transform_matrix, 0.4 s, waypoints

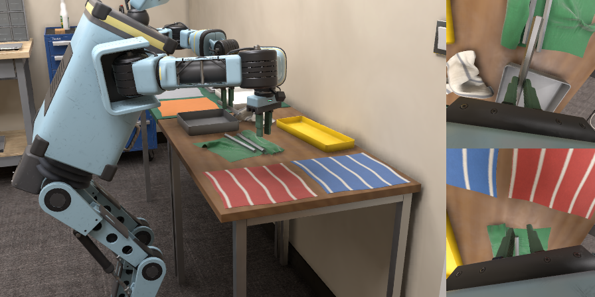R 477 -157 877, -1 0 -100, -90 -43 1, 26. L 462 169 883, 1 0 -100, -99 -11 -1, 14. Base. Camera -106 -1612 1381, 28 90 -34, 95 -30 -1
right matrix: 0.431 -0.902 -0.007 0.477 -0.902 -0.431 -0.001 -0.157 -0.002 0.007 -1.000 0.877; gripper: 0.026
left matrix: 0.107 -0.994 0.006 0.462 -0.994 -0.107 0.001 0.169 0.000 -0.006 -1.000 0.883; gripper: 0.014
base: 0.000 0.000 0.000

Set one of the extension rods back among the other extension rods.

right matrix: 0.774 -0.633 -0.006 0.490 -0.633 -0.774 -0.004 -0.097 -0.002 0.007 -1.000 0.867
left matrix: 0.107 -0.994 0.006 0.462 -0.994 -0.107 0.000 0.169 0.001 -0.006 -1.000 0.883; gripper: 0.008
